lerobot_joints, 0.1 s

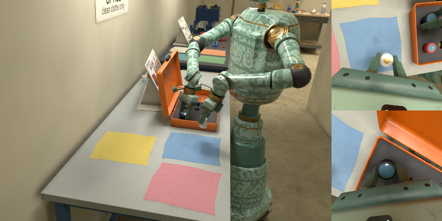R joints 75 -13 -109 59 -130 75 -138, 447 119 52, 17 6 -98, 30 -95 0, 47. L joints 46 72 -63 111 92 -68 12, 422 332 126, 24 -24 -94, -69 -73 1, 33. Torso joints 430. Base. Camera 901 1540 726, -22 -89 -40, -97 22 5
{"right_j1.pos": 74.6, "right_j2.pos": -12.8, "right_j3.pos": -108.6, "right_j4.pos": 58.8, "right_j5.pos": -129.9, "right_j6.pos": 74.9, "right_j7.pos": -138.3, "right_grip.pos": 43, "left_j1.pos": 46.0, "left_j2.pos": 72.2, "left_j3.pos": -62.7, "left_j4.pos": 111.1, "left_j5.pos": 92.4, "left_j6.pos": -68.1, "left_j7.pos": 11.7, "left_grip.pos": 30, "t1.pos": 430.1, "forward.pos": 0.0, "left.pos": 0.0, "turn_left.pos": 0.0}

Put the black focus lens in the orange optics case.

{"right_j1.pos": 74.5, "right_j2.pos": -12.6, "right_j3.pos": -108.6, "right_j4.pos": 59.1, "right_j5.pos": -130.0, "right_j6.pos": 74.9, "right_j7.pos": -138.1, "right_grip.pos": 57, "left_j1.pos": 46.0, "left_j2.pos": 72.3, "left_j3.pos": -62.7, "left_j4.pos": 111.2, "left_j5.pos": 92.4, "left_j6.pos": -68.1, "left_j7.pos": 11.7, "left_grip.pos": 0, "t1.pos": 430.1, "forward.pos": 0.0, "left.pos": -0.3, "turn_left.pos": 0.0}
